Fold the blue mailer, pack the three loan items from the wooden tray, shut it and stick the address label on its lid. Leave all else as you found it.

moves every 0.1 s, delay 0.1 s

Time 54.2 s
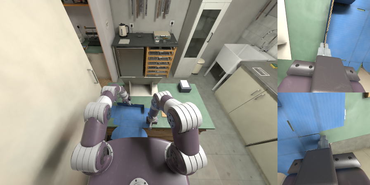C552 R531734329503600500599497490000e533607317 L478722379526597498492500400003e460615333 E500552

hold
R496499501
R497495501
R497490501
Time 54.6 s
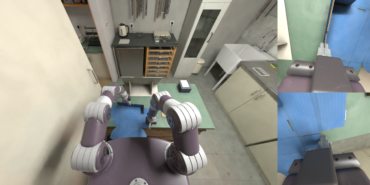C552 R530734329503600499599497490000e531607317 L478722379526597498490501400003e459615333 E500552

R496485501
R494481501
R489478502
R488479502
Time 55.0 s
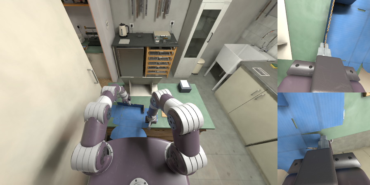C552 R529728329503600499599497490000e531602316 L478722379526597498490501400003e460615333 E500552

R502492501
R518509499
R519523498
R510528498
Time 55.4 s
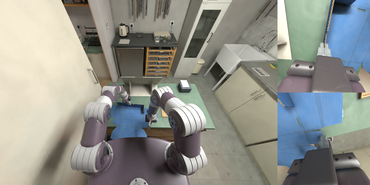C552 R530725329503600500599497490000e533599317 L479722379526597498491501400003e460615333 E500552

R497519500
R489505500
R490494500
R495490500
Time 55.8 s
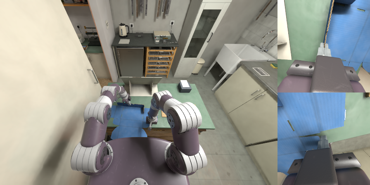C552 R530733329503600499599497490000e532607317 L478722379526597498491500400003e460615333 E500552

R496486501
R494483501
R491482501
R489482500
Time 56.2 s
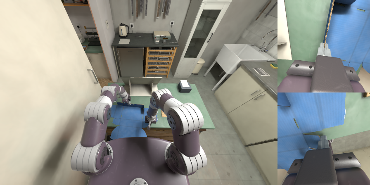C552 R528728329503600500599497490000e531602316 L478722379526597498491501400003e460615333 E500552

R485484500
R482486501
R478491501
R475495501
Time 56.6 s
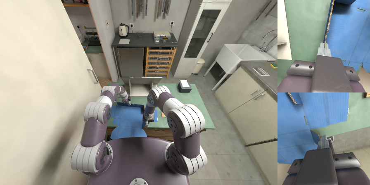C552 R522721330503600500599497490000e526595315 L478722379526597498491501400003e460615333 E500552

R473500501
R471504502
R471510502
R473515502
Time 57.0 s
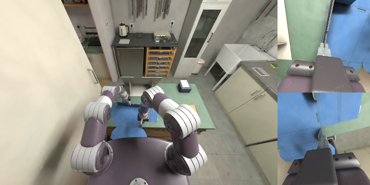C552 R511721331503600500599497490000e519596314 L479722379526597498491501400003e460615333 E500552

R478521501
R484523501
R492515500
R498502499
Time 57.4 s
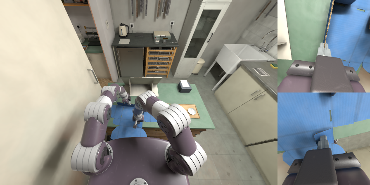C552 R502729332504600500599496490000e512605314 L479722379526597498491501400003e460615333 E500552

R503481499
R506464499
R508459498
R510463498
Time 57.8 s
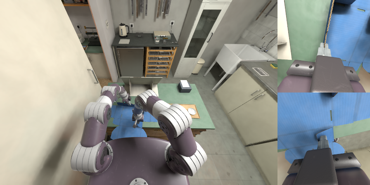C552 R502723332503600500600497490000e513600313 L479722379526597498491500400003e460615333 E500552

R509475498
R506486499
R503494499
hold
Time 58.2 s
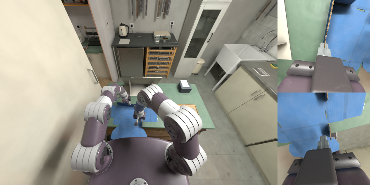C552 R505712332503600500600498490000e517589311 L479722379526597498491501400003e460615333 E500552

hold
hold
hold
hold
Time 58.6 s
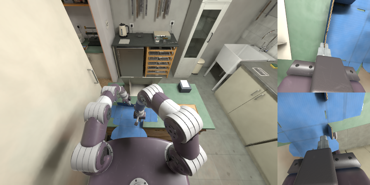C552 R505712331503600500600497490000e517589311 L479722379526597498491500400003e460615333 E500552

L501502498500499500537
hold
hold
L500499500500500500500
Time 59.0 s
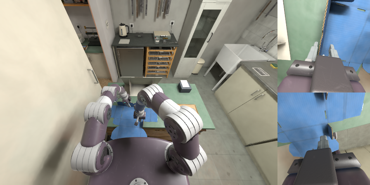C552 R505712331503600500600497490000e517589310 L479722378526597498492500400040e460615333 E500552

L497488500
L492470501
R499499507500491500540 L482463504
R496498522500476500540 L469471507
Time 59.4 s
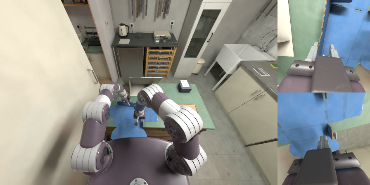C552 R505712331503600500600497492000e517589310 L476715379526597498492501400040e459611332 E500552

R495497534500465500540 L460484510500500501460
R494497538500462501520 L458494512500500502500
R494497538499461501500 L463500512502500506500
R495497537500461500500 L471502510504500512500
